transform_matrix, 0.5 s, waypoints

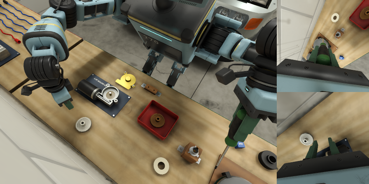R 638 -115 936, 1 0 -100, -33 -94 0, 35. L 488 406 1142, 43 20 -88, -83 -28 -48, 29. Base. Camera 725 272 1494, -45 -28 -85, -57 82 3
right matrix: 0.944 -0.330 0.009 0.638 -0.330 -0.944 -0.002 -0.115 0.009 -0.001 -1.000 0.936; gripper: 0.035
left matrix: 0.346 -0.832 0.433 0.488 -0.937 -0.284 0.205 0.406 -0.048 -0.476 -0.878 1.142; gripper: 0.029
base: 0.000 0.000 0.000

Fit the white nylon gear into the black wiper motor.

right matrix: 0.937 -0.350 0.006 0.632 -0.350 -0.937 -0.010 -0.087 0.009 0.007 -1.000 0.946
left matrix: 0.346 -0.832 0.433 0.488 -0.937 -0.283 0.205 0.406 -0.048 -0.477 -0.878 1.142; gripper: 0.000
